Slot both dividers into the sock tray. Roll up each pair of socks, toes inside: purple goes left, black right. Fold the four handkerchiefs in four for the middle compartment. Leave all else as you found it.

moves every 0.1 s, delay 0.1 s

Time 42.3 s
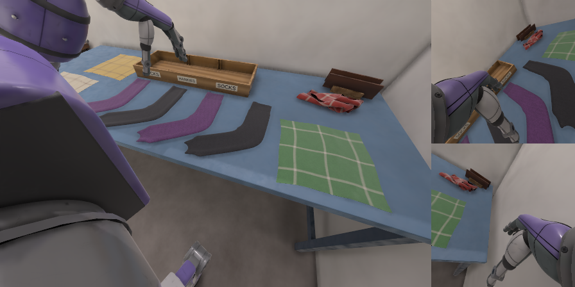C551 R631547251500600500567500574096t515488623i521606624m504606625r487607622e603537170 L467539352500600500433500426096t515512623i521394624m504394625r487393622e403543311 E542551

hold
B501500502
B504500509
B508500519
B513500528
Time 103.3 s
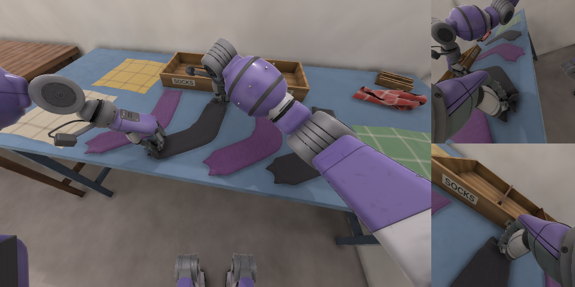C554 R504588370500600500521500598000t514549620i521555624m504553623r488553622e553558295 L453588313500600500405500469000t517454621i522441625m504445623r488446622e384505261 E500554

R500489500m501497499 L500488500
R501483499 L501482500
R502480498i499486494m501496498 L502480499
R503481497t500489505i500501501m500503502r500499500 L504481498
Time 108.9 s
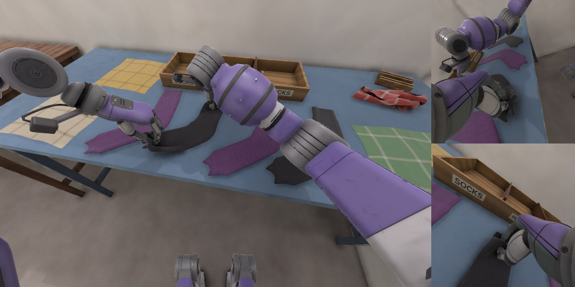C554 R498588361500600501529499596015t516538621i520565624m504570624r488570622e550561293 L454578312500600500405500469000t517454621i522441625m504446623r488446622e383502257 E500554

Rt499484503i501509502m500504502r500504500
Rt499485502i501509501m500504501r500503500
Rt499487501i501507501m500504501
Rt499489501i500506501m500504501
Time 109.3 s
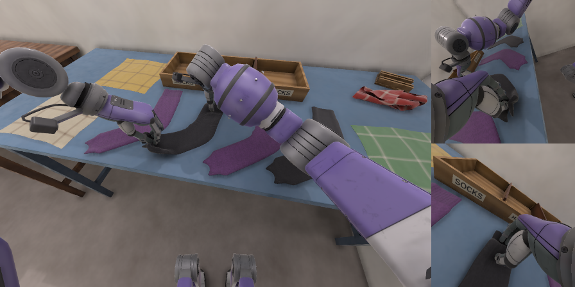C554 R498588361500600501529499596032t515525624i521571625m504572625r488574622e550561294 L454578312500600500405500469000t517454621i522441625m504446623r488446622e383502257 E500554

R500504499t500490501
Rt500501500i500499500m500501500r500496500
Rt501516497i500491498m500496499r500494500
Rt502527494i500485497m500493499
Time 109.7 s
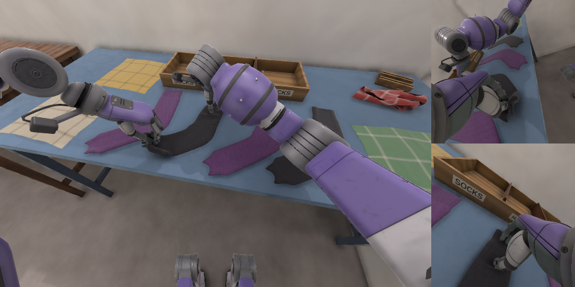C554 R498588361500600501529499596041t514518624i521574626m504574625r488572622e550561294 L454578312500600500405500469000t517454621i522441625m504446623r488446622e383502257 E500554

Rt503529492i499485496m500492498
R500504500t502520494i499489497m500493499r500497500
Rt501509498i500493499m500494500r500495500
R500503499t500500501i500496500m500497501r500495500
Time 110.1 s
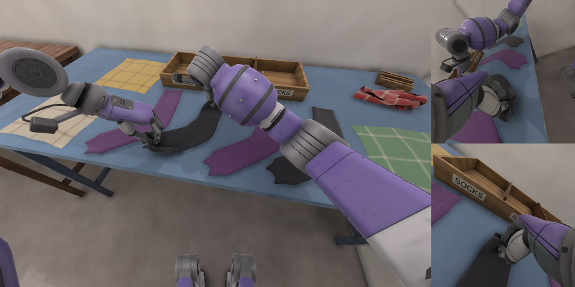C554 R498589361500600501529499596002t517545618i520560622m504565623r488567622e550561293 L454578312500600500405500469000t517454621i522441625m504446623r488446622e383502257 E500554

R500504499t500496502i500498500r500495500
Rt499495503i500499501r500496500
Rt499493503i500501501m500500501r500497500
hold
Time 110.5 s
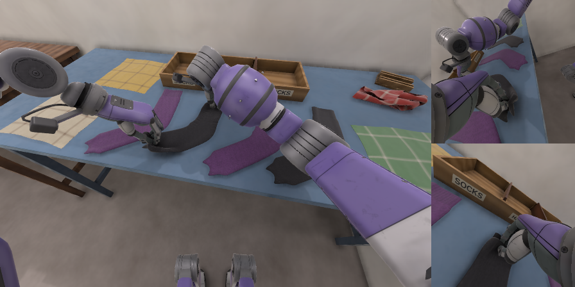C554 R498588361500600501529499596005t516541621i521559624m504563623r488561622e550561293 L454578312500600500405500469000t517454621i522441625m504446623r488446622e383502257 E500554

Rt499493502i500503501m500501501r500502500
Rt499493502i500504501m500503501r500502500
Rt499491503i501504502m500500502r500503500
Rt499496502i501500501m500498501r500499500
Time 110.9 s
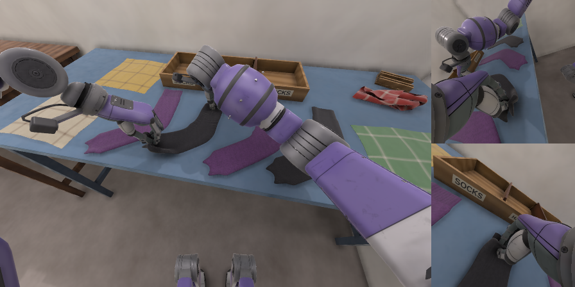C554 R498588361500600501529499596010t515537623i521561624m504563624r488562622e550561294 L454578312500600500405500469000t517454621i522441625m504446623r488446622e383502257 E500554

Rm500497501
R500505499t501506499i500497500m500499500r500496500
Rt502516494i499492497m500497498r500496500
R500505500t503525489i499486494m500494497
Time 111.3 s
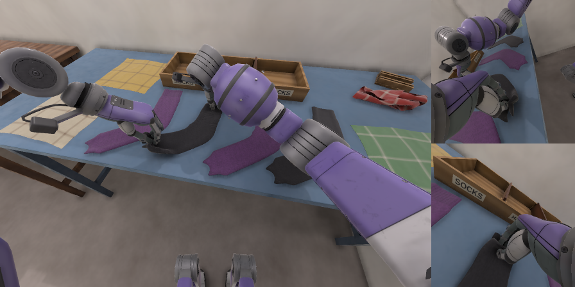C554 R498588361500600501529499596003t516541622i521558624m504560624r488559622e550561293 L454578312500600500405500469000t517454621i522441625m504446623r488446622e384502257 E500554

R500504500t502520491i499488495m500494498r500498500
hold
Rr500499500
Rt502519491r500499500
R500505500m501496498r500499500
Ri500487495r500499500
hold
Rm500496499
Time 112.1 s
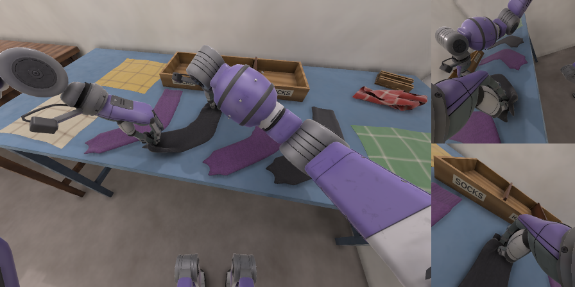C554 R498588361500600501529499596000t516543622i521558624m504557624r488556622e550561294 L454578312500600500405500469000t517454621i522441625m504446623r488446622e383502257 E500554

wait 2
R500500500m500496498 L500499500
R500495500 L501498500
R500487500t502519491r500499500 L502496500
R501481499i499486495 L503495500
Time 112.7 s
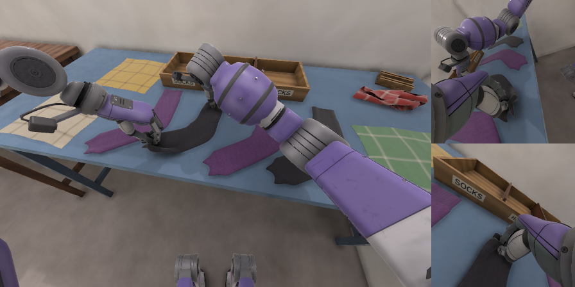C554 R498587360500600500529500596000t516544622i521558624m504557623r488556622e550561293 L454577311500600500405500469000t517454621i522441625m504446623r488446622e384502257 E500554

R502480499t502519491 L504493499
R503481499m500495499e505487506 L505491498
R505481498t502520491e511483507 L506489498
R508482496e512482507 L507488497
